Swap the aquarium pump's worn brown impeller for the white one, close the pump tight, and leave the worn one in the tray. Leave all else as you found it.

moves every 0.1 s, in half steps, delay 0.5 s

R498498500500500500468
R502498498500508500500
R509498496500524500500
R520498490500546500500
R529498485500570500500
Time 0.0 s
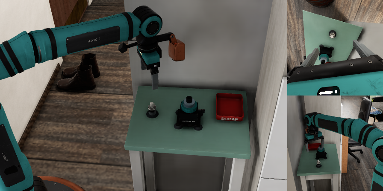C542 R492726525500600500468500595110

R538498483500588500500
R543498480500600500500
R545498480500604500500
R547498481500606500500
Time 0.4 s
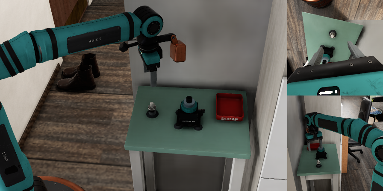C542 R494726525500600500481500598078

R547496481498608500500
R547498481498608500500
R547498479498606500500
R545498480500606500500
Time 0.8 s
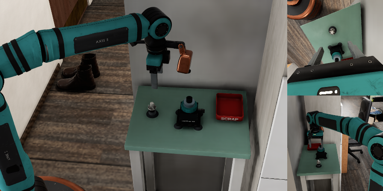C542 R502726522499600500539500592078

R545498480500606500500
R547498481500606500500
R547500481498606500500
R547508481498606500500
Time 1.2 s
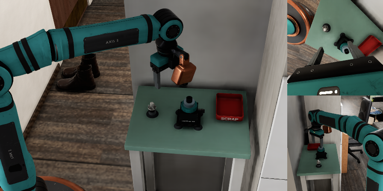C542 R510726518500600500588500547078

R543522480500602500500
R538540483500592500500
R527548487500568500500
R516546493500538500500
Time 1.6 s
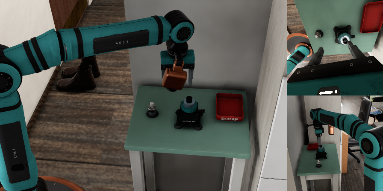C542 R519726515500600500598500482078

R505530497
R500516498500504498500
R498506500
hold
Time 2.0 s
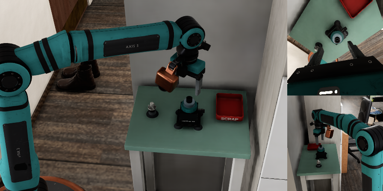C542 R526733512500600500573500431078

hold
hold
hold
hold
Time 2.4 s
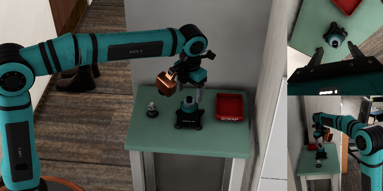C542 R527737511500600500568500426078

hold
R496496499
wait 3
R498500500
R498512500
R498530500500500502500
R500546498
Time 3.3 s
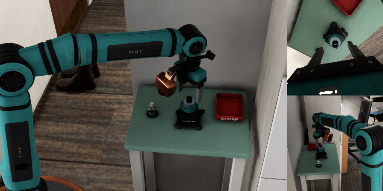C542 R527737511500600500568500426078

R500554498
R498550500
R498538500
R498522500
R498510500
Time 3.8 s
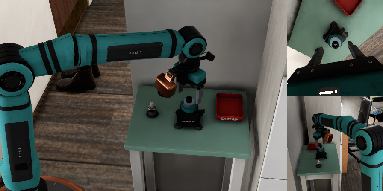C542 R527740512500600500568500426078

R498502500
hold
R498498500500500498460
R498498500500500500460
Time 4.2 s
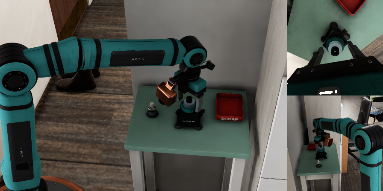C542 R527749511499600500568500426078

R498498500500500500460
R498498500500500500490
R498498500500500500490
R498498500500500500490
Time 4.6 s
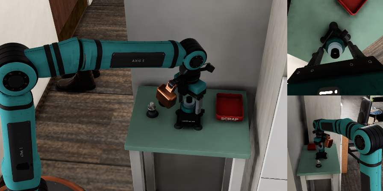C542 R527750511499600500568500426074

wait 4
R498498500500478500500
R498496500500452500500
R498496500500416500500
R498496500500392500500
R498496500500378500500
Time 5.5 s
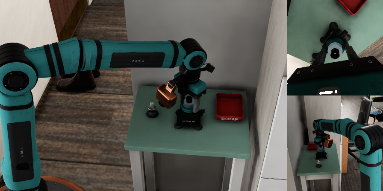C542 R527750511500600500568500426057

R498496500500374500500
R498496500500374500500
R498496500500372500500
R498496500500372500500
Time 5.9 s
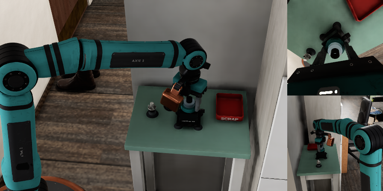C542 R527750511500600500593500463057

R498496500500372500500
R498498500500374500500
R498498500500374502500
R496498499500372502500
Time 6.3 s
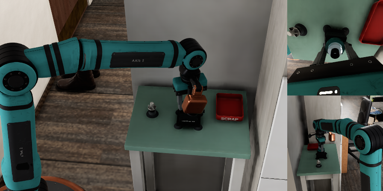C542 R527750511500600500592500540057

R496498499500372502500
R496498499500372502500
R496498499500374502500
R496498499500372502500
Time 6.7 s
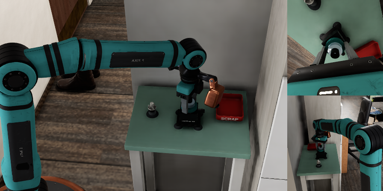C542 R527750511500600500535500594057

R498498500500372500500
R498498498500372500500
R498498498500374500500
R498498498500374500500
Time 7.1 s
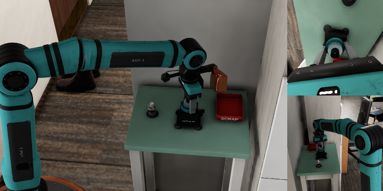C542 R527750512500600500457500590057

R498498498500376502500
R498498498500394500500
R498498498500420500500
R498498498500454502500
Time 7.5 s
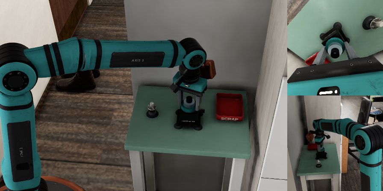C542 R527750512500600500405500531057

hold
hold
hold
R498498498500500500511
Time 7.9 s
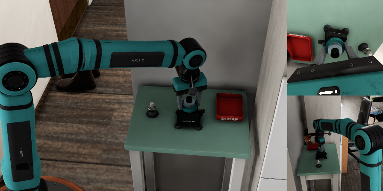C542 R527750512500600500406500465057

hold
hold
hold
R498498500500506502500
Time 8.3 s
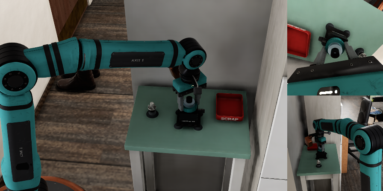C542 R527750512500600500410500457057

R498498500500532500500
R498498500500566500500
R498498500500598500500
R498498500500618500500
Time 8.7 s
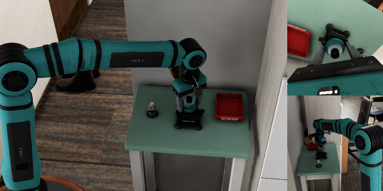C542 R527750511500600500410500456068

R498498500500628500500
R498496500500632500500
R498496500498632500500
R498498500498632500500
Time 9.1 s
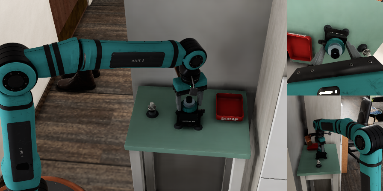C542 R527750511500600500401500489068

R498498500498632498500
R498498500500632498500
R498496500500632498500
R498498500500630500500
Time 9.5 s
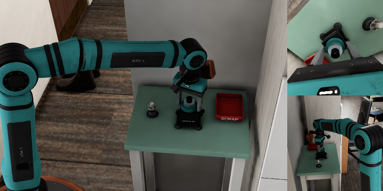C542 R527750511499600500424499565068

R498498500498630500500
R498498500498632500500
R498498500498632500500
R498498500500632500500
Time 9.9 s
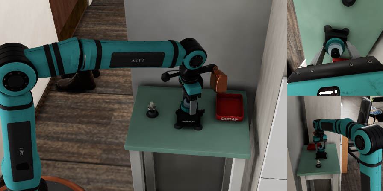C542 R527750511500600500497500600068

R500498500500630500500
R500498500500628500500
R498498500500618500500
R498498500500600500500
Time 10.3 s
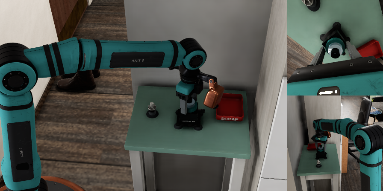C542 R527750511500600500572500570068

R498498500500564500500
hold
hold
R498496500500500500460
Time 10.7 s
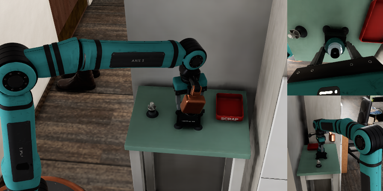C542 R527750511500600500600500497068

R498496500500500500460
R498496500500500500460
R498496500500500500490
R498496500500496500490
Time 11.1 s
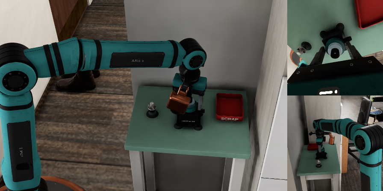C542 R527750511500600500595500469068

R498496500500476500490
R498496500500452500500
R498496500500420500500
R498496500500394500500
R498496500500378500500
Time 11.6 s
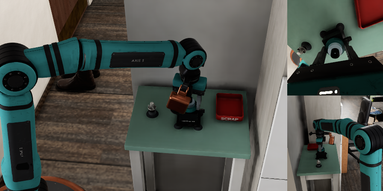C542 R527750511500600500595500470057

R498496500500374500500
R498496500500372502500
R498496500500372502500
R498496500500372500500
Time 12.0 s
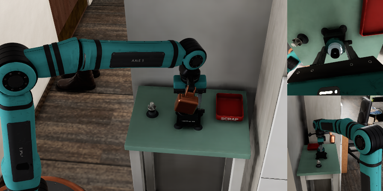C542 R527750511500600500599500513057

R498496500500374500500
R498496500500374500500
R498496500500372500500
R498496500500372500500
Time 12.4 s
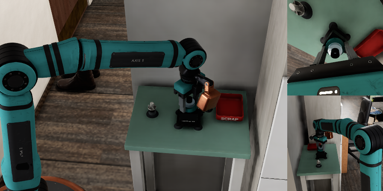C542 R527750511500600500560500580057

R498496498500372500500
R498496498500374500500
R498496498500374500500
R498496500500372500500
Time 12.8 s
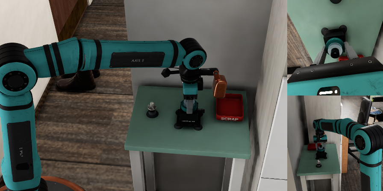C542 R527750512500600500484500599057

R498496500500372500500
R498496500500372500500
R498496498500374500500
R498496498500372500500
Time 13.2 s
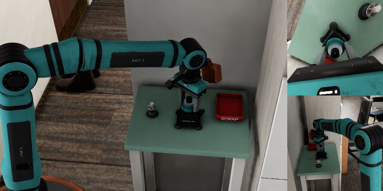C542 R527750512500600500418500557057

R498496498500376500500
R498496498500394500500
R498496498500420500500
R498496500500454500500
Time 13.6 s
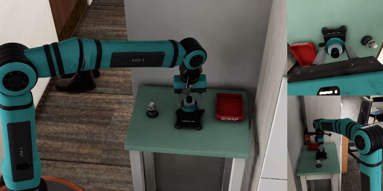C542 R527750512500600500402500481057

hold
hold
hold
R498496498500500500511
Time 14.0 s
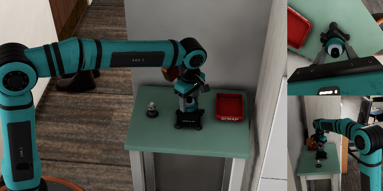C542 R527749512500600500436500423057

hold
hold
hold
R498498500500506500500
R498498500500532500500
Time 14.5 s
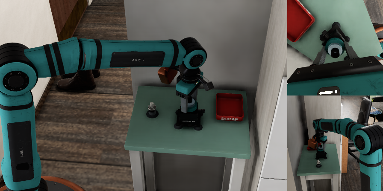C542 R527749512500600500443500418057

R498498500500564500500
R498498500500598498500
R498498500500618498500
R498498500500628498500
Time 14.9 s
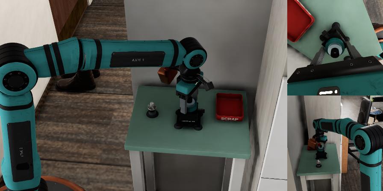C542 R527749511500600500442499418068

R498498500500632500500
R498498500500632500500
R498498500500632500500
R498498500500632498500
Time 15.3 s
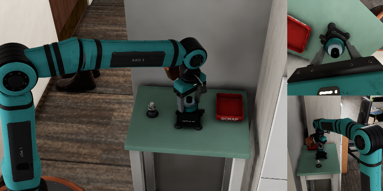C542 R527749511500600500409500458068

R498498500498632498500
R498496500498630500500
R498496500500630500500
R500498500500632500500
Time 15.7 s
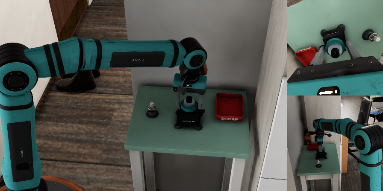C542 R527749511499600500408499539068

R498498500500632498500
R498498500498632500500
R498498500498630500500
R498498500498632500500
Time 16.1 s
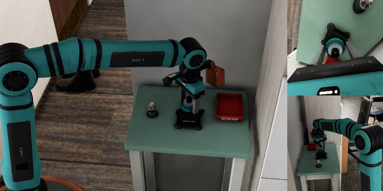C542 R527749511499600500466500594068

R498498500500630500500
R498496500500618500500
R498496500500598500500
R500498500498562500500
